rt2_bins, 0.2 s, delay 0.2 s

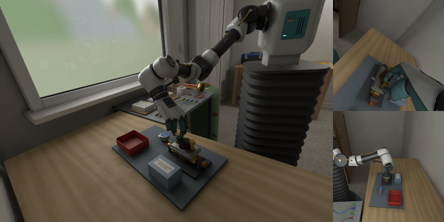R 507 -448 114, 1 0 -100, 56 83 1, 10, tips 16 34 124, 24 59 125, 5 59 124, -10 43 56, -22 42 51. Base. Camera 962 -325 412, -87 -30 -40, -29 95 -8

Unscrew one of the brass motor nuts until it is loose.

0 127 129 128 128 128 60 208 128 128 128 128 128 128 128 128 128 128 128 128 128 128 128 128 128 128
